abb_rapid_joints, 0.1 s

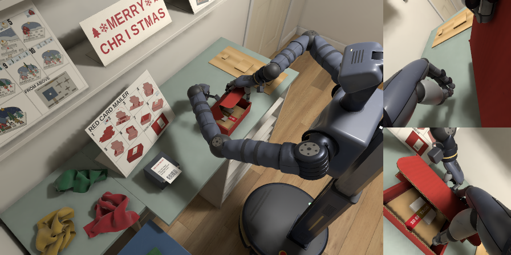R joints 87 38 -89 124 48 -78 74, 490 -57 1018, 6 2 -100, 96 27 6, 94, tips 15 0 126, 20 110 122, 3 107 125, -13 102 122, -28 99 104. L joints 67 13 -67 55 92 -53 -43, 663 -21 918, 6 -16 -98, -34 92 -18, 0, tips 15 -44 124, 24 -52 125, 6 -52 125, -10 -41 61, -22 -41 55. Torso joints 718. Base. Camera 82 852 2033, 37 -48 -79, -79 -61 0
T_ROB_R: MoveAbsJ [86.5,37.8,-88.8,124.1,48.3,-78.0,74.5], vmax, fine, tool0;
T_ROB_R: g_MoveTo 93.6;
T_ROB_R: Set_thumb [14.7,0.2,126.1];
T_ROB_R: Set_index [20.3,110.3,122.3];
T_ROB_R: Set_middle [3.5,107.2,124.7];
T_ROB_R: Set_ring [-12.7,102.4,121.8];
T_ROB_R: Set_little [-27.6,99.2,104.5];
T_ROB_L: MoveAbsJ [66.7,13.4,-66.6,55.1,91.6,-52.7,-42.9], vmax, fine, tool0;
T_ROB_L: g_MoveTo 0.0;
T_ROB_L: Set_thumb [15.0,-44.0,123.5];
T_ROB_L: Set_index [23.6,-52.3,125.2];
T_ROB_L: Set_middle [6.5,-52.5,124.9];
T_ROB_L: Set_ring [-10.4,-41.0,60.6];
T_ROB_L: Set_little [-21.6,-40.5,54.9];
Set_torso [717.7];
Set_base [0.0,0.0,0.0];

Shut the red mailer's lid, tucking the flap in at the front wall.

T_ROB_R: MoveAbsJ [86.2,37.5,-89.1,122.0,51.9,-77.3,72.1], vmax, fine, tool0;
T_ROB_R: g_MoveTo 78.6;
T_ROB_R: Set_thumb [12.9,15.1,127.8];
T_ROB_R: Set_index [21.3,88.9,128.3];
T_ROB_R: Set_middle [4.5,91.4,126.6];
T_ROB_R: Set_ring [-12.6,98.0,122.4];
T_ROB_L: MoveAbsJ [66.9,13.0,-66.5,54.3,91.8,-52.8,-43.4], vmax, fine, tool0;
T_ROB_L: Set_thumb [15.2,-47.3,122.5];
T_ROB_L: Set_index [22.9,-50.4,124.2];
T_ROB_L: Set_middle [6.6,-51.4,123.9];
T_ROB_L: Set_ring [-10.5,-41.1,60.8];
T_ROB_L: Set_little [-21.2,-40.5,54.9];
